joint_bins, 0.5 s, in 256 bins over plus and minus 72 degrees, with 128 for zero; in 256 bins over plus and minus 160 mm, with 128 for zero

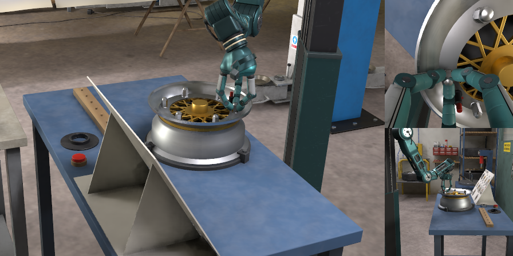R joints -71 23 92 38 -98 121, 163 439 130, 0 -1 -100, 78 -62 0, 11, tips 0 -14 152, 11 7 152, -12 7 152. Torso joints 824. Base. Camera 264 2001 813, 1 -90 -44, -100 -3 4

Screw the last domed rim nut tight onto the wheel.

117 120 144 82 152 202 0 128 124 130 134 131 131 122 131 131 128 128 128 128
